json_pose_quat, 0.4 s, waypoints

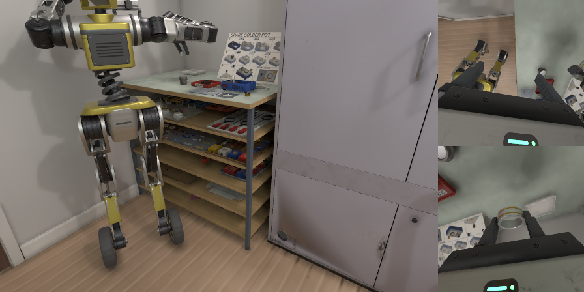R 405 -453 1014, 16 -41 -90, 93 36 0, 53. L 321 -142 1166, 0 0 -100, 20 -98 0, 110. Base. Camera -1252 67 1156, 83 -37 -41, -42 -91 -3
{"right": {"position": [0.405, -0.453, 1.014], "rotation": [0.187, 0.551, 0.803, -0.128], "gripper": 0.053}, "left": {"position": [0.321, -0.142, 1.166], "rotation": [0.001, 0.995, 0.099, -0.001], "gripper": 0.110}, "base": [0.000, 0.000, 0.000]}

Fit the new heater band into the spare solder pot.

{"right": {"position": [0.404, -0.453, 1.014], "rotation": [0.188, 0.553, 0.802, -0.127], "gripper": 0.043}, "left": {"position": [0.320, -0.143, 1.166]}, "base": [-0.035, 0.003, -0.219]}
